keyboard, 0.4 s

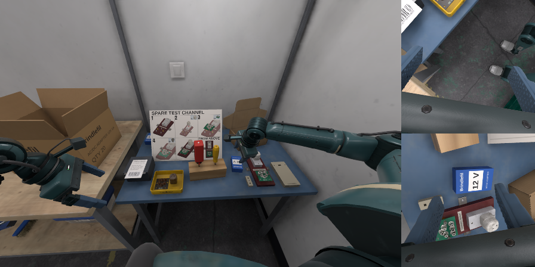R 179 445 449, -5 93 37, -17 -37 91, 66. L -306 371 232, 38 89 24, 53 0 -85, 110. Camera 1413, 0 59 81, 100 0 0

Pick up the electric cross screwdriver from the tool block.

R> a81 r73 w9 k5 e2
